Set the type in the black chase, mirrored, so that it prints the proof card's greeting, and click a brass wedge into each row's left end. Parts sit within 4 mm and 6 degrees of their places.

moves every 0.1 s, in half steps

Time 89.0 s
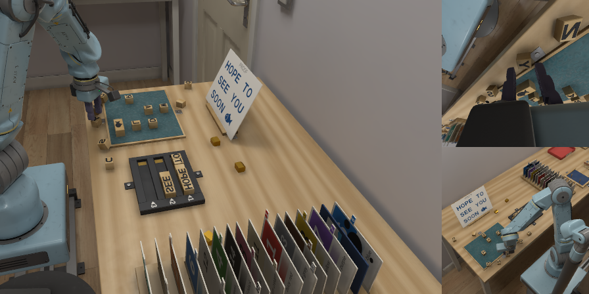C535 R417652491500600500526500597030e413548430

hold
hold
hold
hold
R498510505500498500500
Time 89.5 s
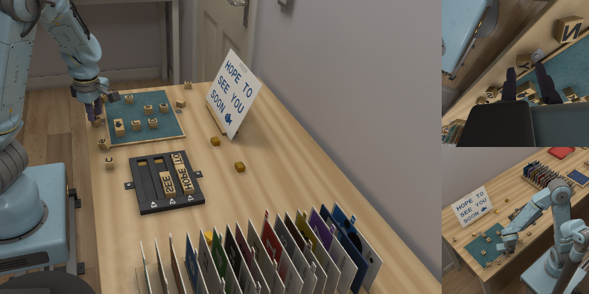C535 R417653491500600500526500597030e413548430

R498522510
R499524506
R499520502
R500512500
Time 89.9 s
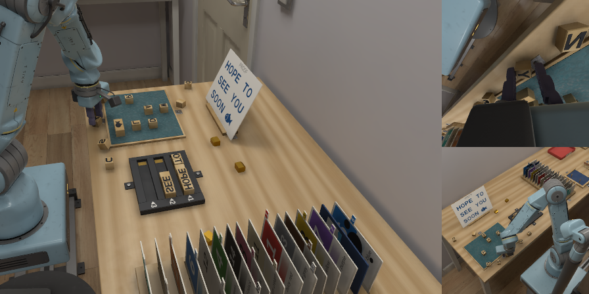C535 R416658493500600500525500597030e417549434

R500506500
R500504500
hold
hold
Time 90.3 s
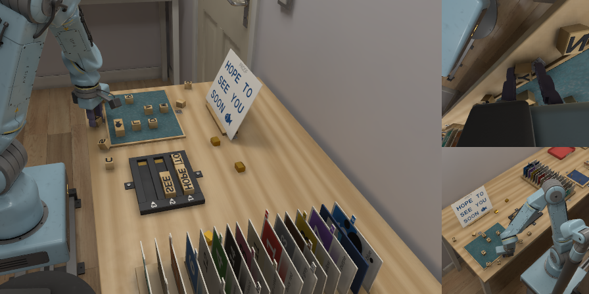C535 R416659493500600500525500597030e417550435

hold
R500500500502500501489
hold
hold
R500500500
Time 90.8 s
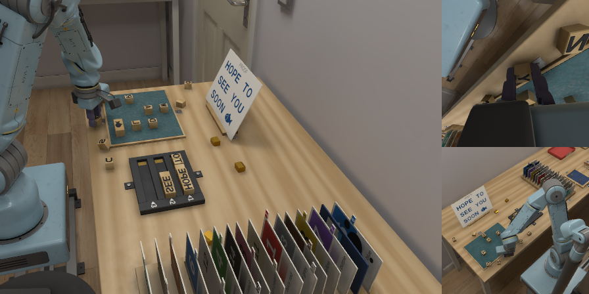C535 R416658493500600501525500597024e417550434

hold
R500500500500500500494
R500490500
R500476500
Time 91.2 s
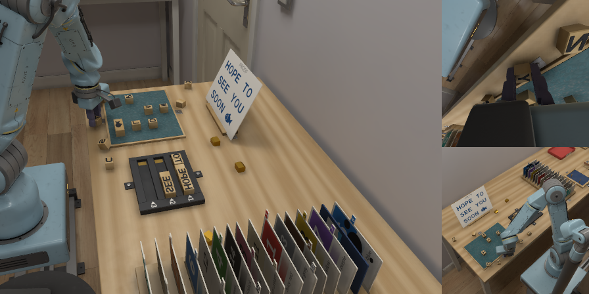C535 R416658493500600501525500597023e417549434

R504462495498502499500e464486477
R512456488498506499500e449482472
R517454481500510500500e449484468
R527464470499516502500
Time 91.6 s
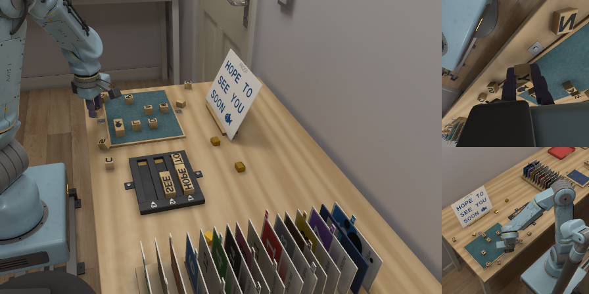C535 R419648490500600500529499596023e407546428

R540478461499522502500e497500454
R551486451500526500500e522510442
R565492435500534500500
R576498425498542499500e489502456
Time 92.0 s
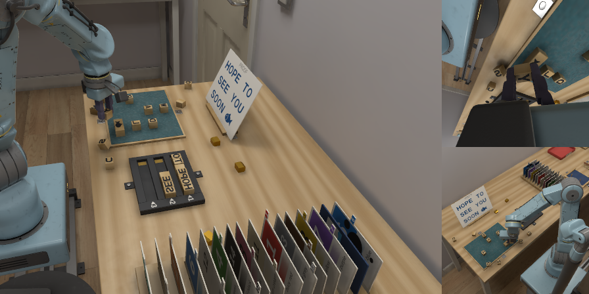C535 R428645482500600501544499590023e408547416

R584500417498546499500e483500466
R584500417498544499500e490502469
R585500416500544500500e498504471
R584500417501544498500e504506473
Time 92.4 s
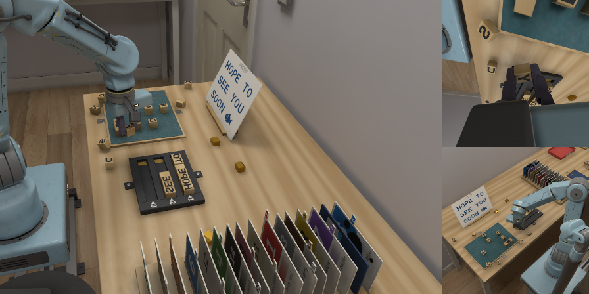C535 R448644461499600500575500566023e406547408

R583500419499544497500
R580502422498542499500
R567510434500536500500
R555518448498528499500
